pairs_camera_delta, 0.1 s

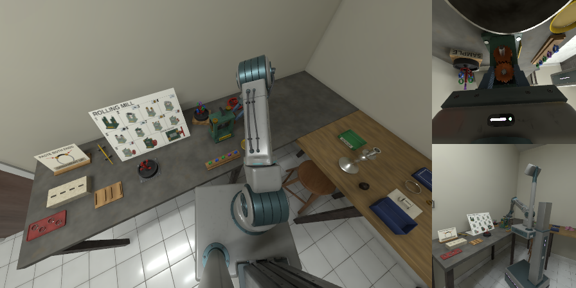R 111 -170 857, -62 64 45, 43 76 -48, 42. Base. Camera 1566, 0 -53 -85

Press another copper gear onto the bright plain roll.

position x=+2 y=-1 z=+0 rotation rx=-0.4 ry=-0.8 rz=+0.4 grip=-10 | base forward=+0 left=+0 turn_left=+0.2
